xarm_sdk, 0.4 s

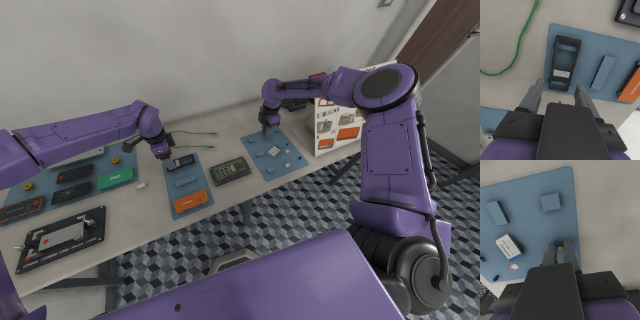R 601 -300 876, 0 0 -100, 99 11 0, 17. L 550 133 903, 0 -1 -100, -99 -12 0, 62. Base. Head -17 54. Camera 120 -22 1411, 56 -17 -81, -29 -96 0
right.set_servo_cartesian([600.9, -299.7, 875.6, 179.9, 0.0, 96.6])
right.set_gripper_position(157)
left.set_servo_cartesian([550.1, 132.6, 902.7, 179.9, -0.3, -82.9])
left.set_gripper_position(565)
base.move(0.0, 0.0, 0.0)
head.move(-17.1, 54.4)

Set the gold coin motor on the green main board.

right.set_servo_cartesian([601.2, -299.4, 873.5, 179.8, 0.0, 96.6])
right.set_gripper_position(75)
left.set_servo_cartesian([549.9, 132.6, 902.8, 180.0, -0.3, -82.9])
base.move(0.2, 0.0, 0.0)
